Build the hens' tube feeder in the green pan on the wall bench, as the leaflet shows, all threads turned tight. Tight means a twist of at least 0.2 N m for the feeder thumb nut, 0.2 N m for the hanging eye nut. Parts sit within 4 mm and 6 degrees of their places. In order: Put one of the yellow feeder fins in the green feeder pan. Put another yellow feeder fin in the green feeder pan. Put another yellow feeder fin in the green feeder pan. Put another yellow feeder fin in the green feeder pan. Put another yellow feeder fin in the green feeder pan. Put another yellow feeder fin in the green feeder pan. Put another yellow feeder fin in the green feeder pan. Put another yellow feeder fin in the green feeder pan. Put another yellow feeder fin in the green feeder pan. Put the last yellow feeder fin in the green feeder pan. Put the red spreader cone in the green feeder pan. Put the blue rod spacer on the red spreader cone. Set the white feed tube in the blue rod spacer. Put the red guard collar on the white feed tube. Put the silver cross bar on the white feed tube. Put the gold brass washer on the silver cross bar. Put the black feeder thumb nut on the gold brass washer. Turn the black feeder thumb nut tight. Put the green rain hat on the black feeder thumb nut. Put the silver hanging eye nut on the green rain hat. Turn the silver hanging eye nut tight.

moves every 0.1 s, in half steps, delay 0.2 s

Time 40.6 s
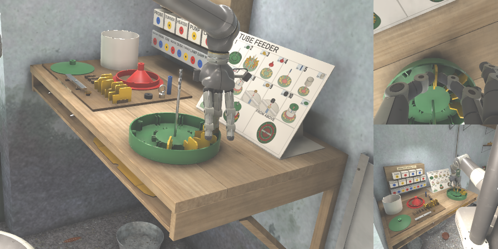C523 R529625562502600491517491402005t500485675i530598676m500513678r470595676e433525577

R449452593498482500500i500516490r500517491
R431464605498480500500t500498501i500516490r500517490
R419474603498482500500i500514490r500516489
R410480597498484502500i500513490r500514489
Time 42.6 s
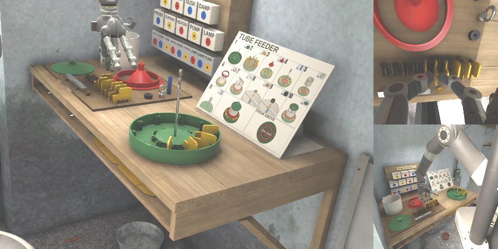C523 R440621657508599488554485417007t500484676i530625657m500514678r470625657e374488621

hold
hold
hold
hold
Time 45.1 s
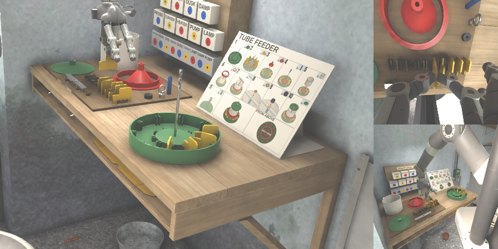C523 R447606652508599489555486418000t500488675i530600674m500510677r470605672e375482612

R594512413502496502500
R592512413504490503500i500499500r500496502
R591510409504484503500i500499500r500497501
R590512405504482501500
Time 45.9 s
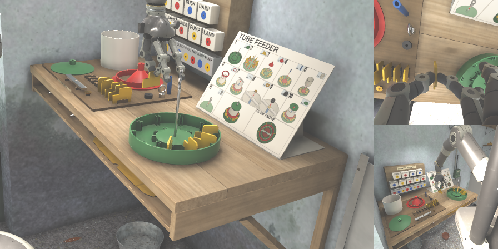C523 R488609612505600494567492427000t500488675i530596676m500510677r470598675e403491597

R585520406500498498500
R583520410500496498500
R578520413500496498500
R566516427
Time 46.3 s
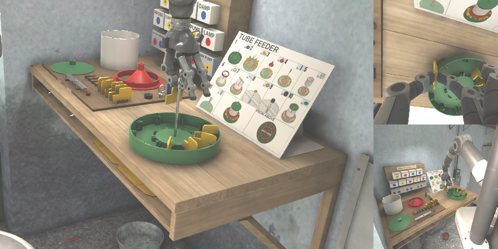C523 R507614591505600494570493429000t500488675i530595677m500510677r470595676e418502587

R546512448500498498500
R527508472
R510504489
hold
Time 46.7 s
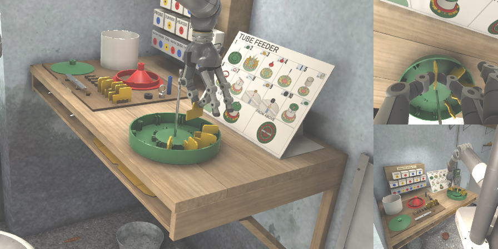C523 R520618577505600495571493430000t500488675i530595677m500510677r470595676e426511580

hold
R500510500
R500522498
R502524500
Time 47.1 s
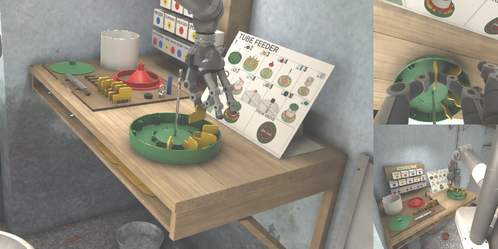C523 R521618576506600495571492430000t500488675i530595677m500510677r470595676e426511580

R504520503
R502520502
R500522502
R498520500
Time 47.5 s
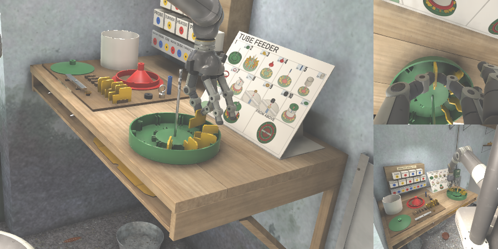C523 R521623576506600495571492430000t500488675i530595677m500510677r470595676e427514580

R498518500
R500514500
R500510500
hold
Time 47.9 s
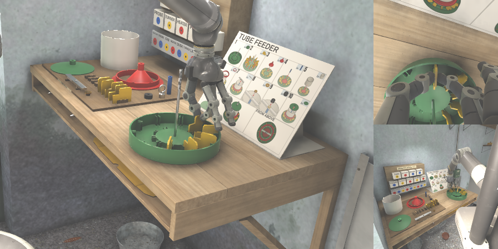C523 R521628576506600495571492430000t500488675i530595677m500510677r470595676e428516581

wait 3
Rt500505498m500492497
R500498500t500501500m500499500
Rt500498500m500501500
R500494500t500497500m500503500
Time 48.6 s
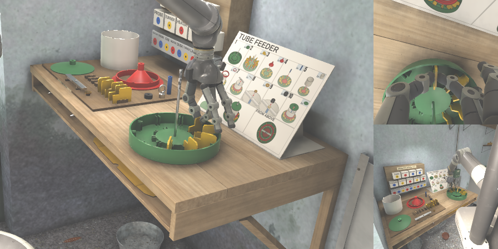C523 R521628576506600495571492430001t500487675i530595677m500511677r470595676e428516581

R500478500t500496499m500503499
R495462503t500501500m500499500
R475452520501502496500t500499500i500507497m500499500r500507497
R451450541503506492500i500517491m500500501r500516491
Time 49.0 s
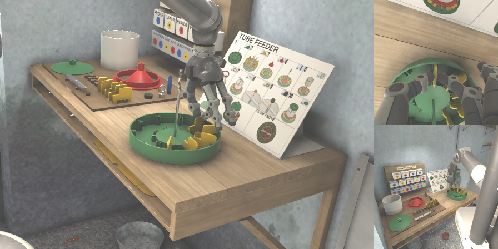C523 R521624576506600495571492430006t500484675i530595677m500514677r470595676e427513581

R427456564505508491500i500522486r500517490
R413468578505508491500i500519487r500516490
R406478583505508491500i500512491m500501500r500514490
R404482584505506491500i500509493r500512491
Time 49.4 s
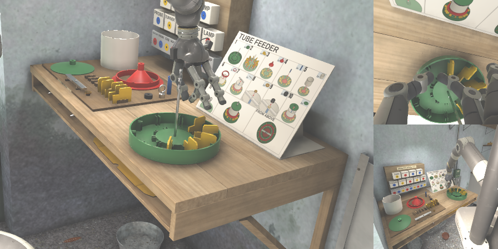C523 R506615590513599498567490426006t500484675i530614665m500513678r470612667e412495587

R404488584505506493500i500506495m500501500
R406492585505506495500
R406498585503506494500r500502498
R404502584503506494500i500501499
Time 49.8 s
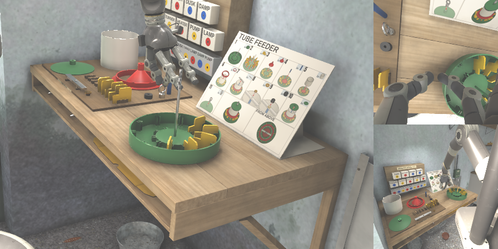C523 R485612609520598501562488422007t500484675i530623658m500514678r470624658e395482593

R402508584503506494500
R402514582503506494500
R403522580503504496500
R405524578503504496500
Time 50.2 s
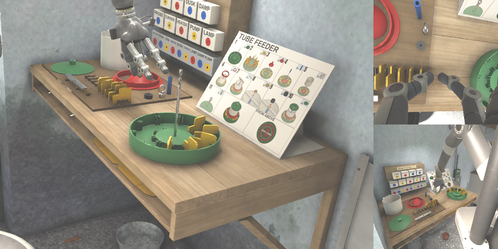C523 R463613628525597502558487419007t500484675i530624657m500514678r470625657e379477601

R410526575501506496500
R414526570501504496500
R435522553500502498500
R461516532502502498500
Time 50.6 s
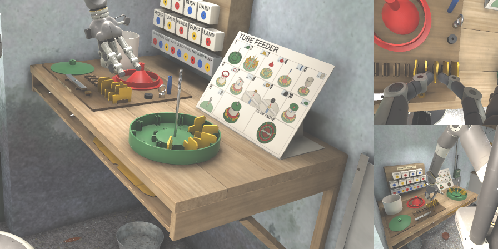C523 R442619644529596503554486417007t500484675i530624657m500514678r470625657e366478611

R482510513
hold
hold
hold
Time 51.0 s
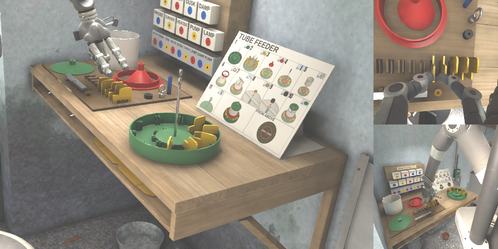C523 R437621649530595503553486416007t500484675i530624657m500514678r470625657e362479615

hold
R502518500
R502534500
R500534502
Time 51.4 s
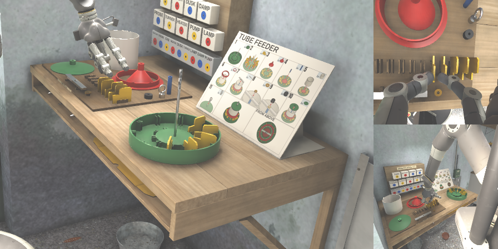C523 R437623649529596503553486416007t500484675i530624657m500514678r470625657e363480615

R495524505t500503500m500496500
R495512503t500504500m500495500
R500506500
Rt500499500m500499500
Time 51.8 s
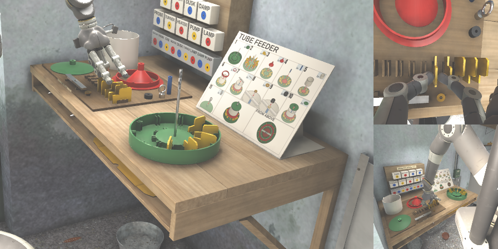C523 R437628650529596503553486417003t500485675i530624657m500512678r470625657e365483619

Rt500503499i500498501m500493497r500498502
Rt500507497i500493506m500487494r500493506
R500500500t500511496i500493506m500483492
R500496500t500510495i500492506r500492506
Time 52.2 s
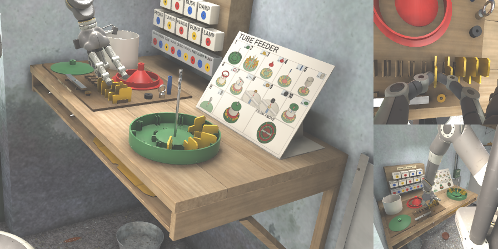C523 R437629650529596503553486417001t500486675i530622659m500510678r470623658e365483619

R500480500t500511496i500492506m500484493r500492506
R500456498i500492506r500492506
R502426488t500510496i500492505r500492505
R508406475i500492505r500492505
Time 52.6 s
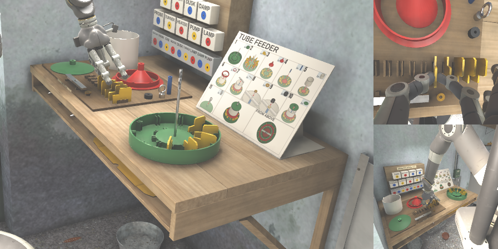C523 R437624650529596503553486416000t500487675i530613666m500510678r470613666e363481616

R521412445i500492505m500483492r500492505
R533434414500500502500i500492505r500492505
R541468391i500492505r500492505
R547494380500498502500
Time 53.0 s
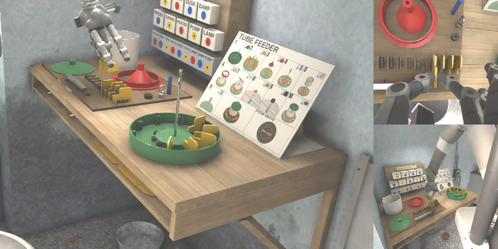C523 R441606638529596504554487417000t500487675i530603672m500510678r470604672e360471600

R547508378502496502500e530492462
R547512382502494502500e528498476
R543510389502492500500e532502477
R542508397502488500500e536502477
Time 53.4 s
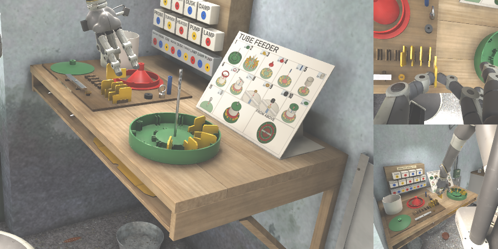C523 R451606611527596506556489418000t500487675i530598676m500510678r470599675e366468590

R542508397502486502500e543508484
R546512396502488502500e550516493
R550516396500490500500e557522497
R551518394500492500500e563522483
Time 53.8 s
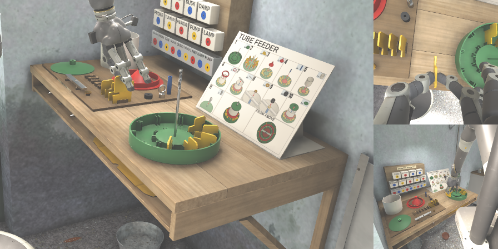C523 R461608588525596510563492423000t500487675i530598676m500510678r470598675e376470586

R551518393500494500500e567524470
R554518389500494500500
R556520387500496500500
R554520389500496500500
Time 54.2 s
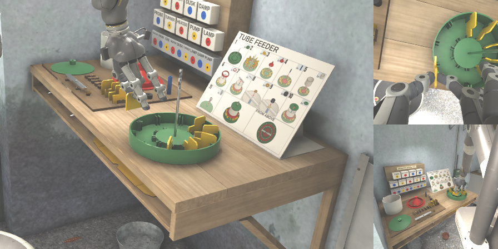C523 R473613564524596512567492427000t500487675i530598676m500510678r470598675e391476580

R548520398500496500500
R536516425
R523512455500498498500
R509504479
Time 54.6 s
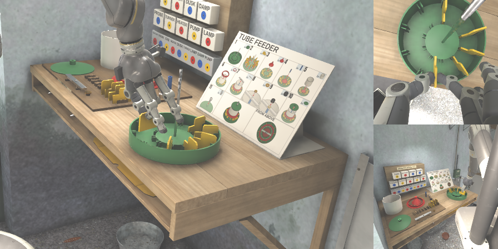C523 R484617542523597513569494428000t500487675i530598676m500510678r470598675e405484571

hold
hold
hold
R500510500
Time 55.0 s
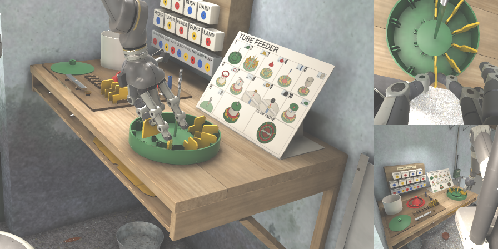C523 R485618539523596514570493429000t500487675i530598676m500510678r470598675e406485569

R500520498502500498500
R498524498
R497520495
R496520497
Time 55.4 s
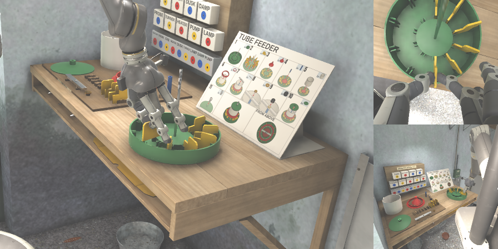C523 R485621539524596514570493429000t500487675i530598676m500510678r470598675e408486567

R498522500
R500522500e514514504
R502518500e514512504
R502514502
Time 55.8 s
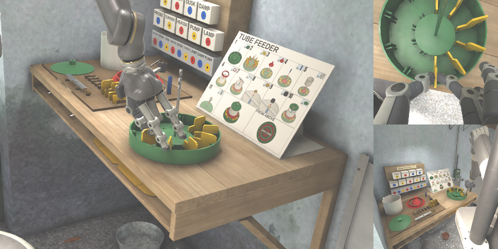C523 R484626539524596514570493429000t500487675i530598676m500510678r470598675e411489567

R500508500
hold
hold
R500500500
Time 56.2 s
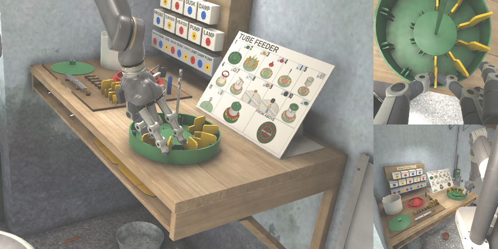C523 R484628539524596514570493429000t500487675i530598676m500510678r470598675e412490567

hold
Rt500508497i500501499m500488495
Rt500503499i500500499m500496498
R500498500t500499500i500500501m500501500
Rt500498500i500500501m500502500
R500494500t500496500i500500501m500503500
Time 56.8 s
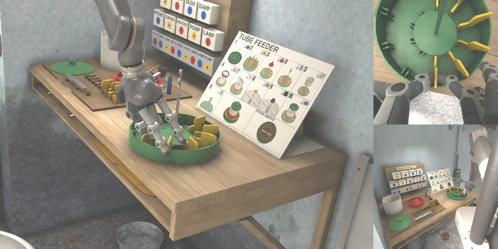C523 R485628539524596514570493429001t500487675i530598675m500512678r470598675e412490567

R500478500t500496500i500500499m500503500
R497462506t500499500m500500499
R487454530500502500500i500512492m500501500r500512493
R476454561500506500500i500525483r500519488
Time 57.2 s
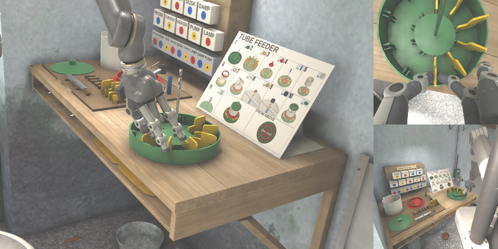C523 R484624539524596514570493429008t500483676i530595678m500514678r470598675e409487568

R466462592498512500500t500500501i500523485r500519487
R455472610498514500500t500499500r500515488
R452476616498512500500i500509493r500510492
R452476614496510499500i500505496e427468537
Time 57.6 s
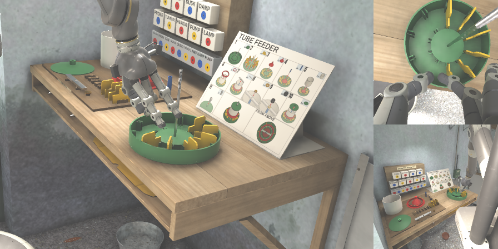C523 R477615558526596512564492423007t500484676i530615666m500514678r470617663e396478578

R453482610496508499500i500505496r500504497e432470518
R450490612496506499500i500505496e443478514
R450500614496506499500i500505496e455486517
R451506618498506500500i500504496e466494525
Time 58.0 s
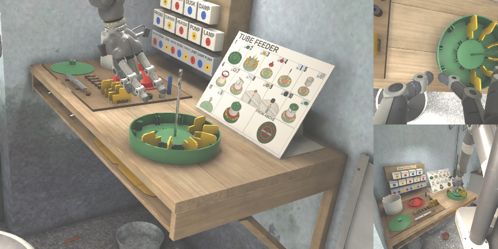C523 R466611583528596507559489420008t500483676i530620661m500514678r470625657e381471584

R453512618500504500500e477500533
R451518618500504500500i500504496e482506540
R452522616500504500500i500503497e480512554
R452522614500504500500e474518565
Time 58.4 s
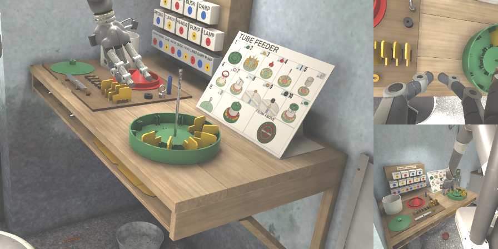C523 R455614610529596505556487418008t500483676i530620661m500514678r470625657e374471591

R454522612
R457522607500502500500i500503497
R465520584500502500500
R475516557500502500500i500503497
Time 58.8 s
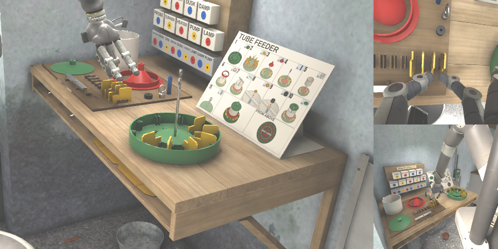C523 R445619635529596503554486417008t500483676i530620662m500514678r470625657e367476607

R488508528i500503497
R497502508i500506495
R500500500
hold
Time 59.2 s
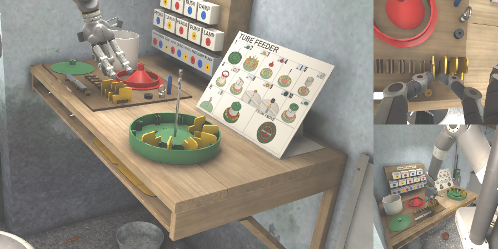C523 R441621643529596502553486416008t500483676i530618663m500514678r470625657e364479613

hold
R500514500
R500532498
R500536502
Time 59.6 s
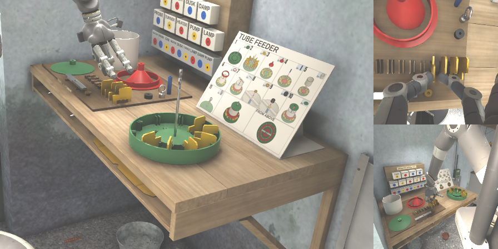C523 R441622643529596503553486416008t500483676i530624657m500514678r470625657e365479613

R497528506t500501500m500499500
R495516503t500504500m500495500
R498506502
Rt500504500m500495500
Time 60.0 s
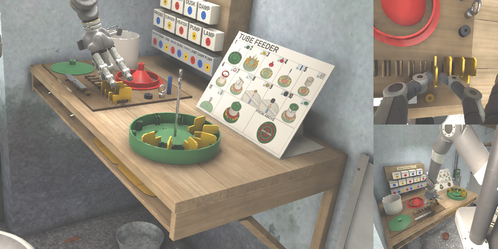C523 R441628643529596503553486417006t500484676i530624657m500514678r470625657e368482617

R500500500t500501500m500499500
Rt500504498i500499501m500492496r500498501
Rt500508496i500495504m500486493r500494505
Rt500510495i500491508m500483491r500492507
R500486500m500484493r500492506
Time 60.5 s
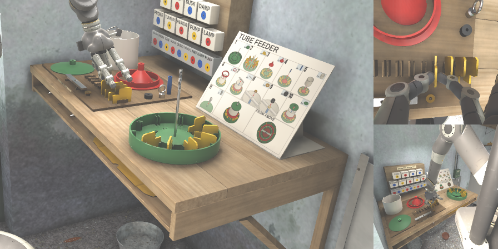C523 R441629643529596503553486416001t500486676i530624658m500511678r470623658e368483617

R500468500t500510496i500492506m500484493r500492506
R501442494500502500500i500492506r500492506
R504416484500504500500i500492506r500492505
R510414461502508500500i500492505r500492505
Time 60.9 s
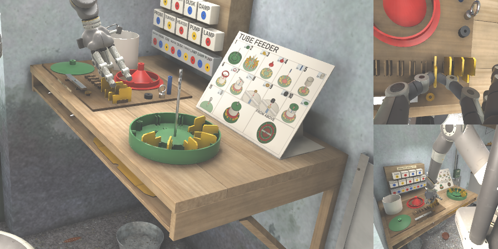C523 R441624643529596503553486416000t500487675i530614666m500510677r470614666e364479613

R521430432502514502500i500496503r500492505
R534454408502516502500r500492504
R543478393502518502500i500498501r500493504
R550496388502516502500i500501499
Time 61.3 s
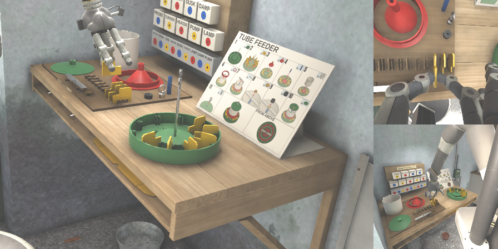C523 R444607632529596502546488412000t500487675i530607671m500510677r470605672e361471599

R556508389502514502500i500501499r500495502
R554516389502512500500
R551518391502512500500
R549520390502512500500r500498501
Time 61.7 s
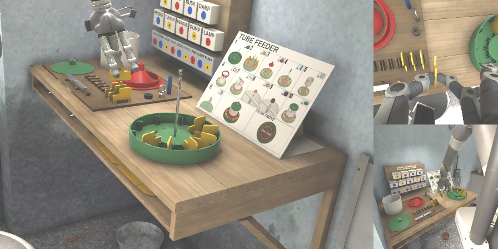C523 R456607607527596501536490407000t500487675i530603674m500510677r470597675e370470591

R548522388500514500500
R546522388500514500500
R543522389502514500500
R539522391502514500500
